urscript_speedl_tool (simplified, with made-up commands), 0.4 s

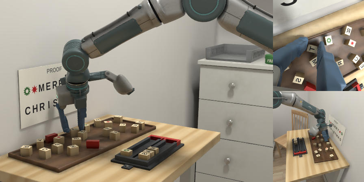R -175 358 1210, -4 92 39, 93 -11 34, 30. Camera 394, 0 20 98, 100 -1 0

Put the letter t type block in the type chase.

speedl(in_tool([-0.004, -0.002, 0.009, 0.00, 0.00, 0.00]), a=5)
rq_move(169)
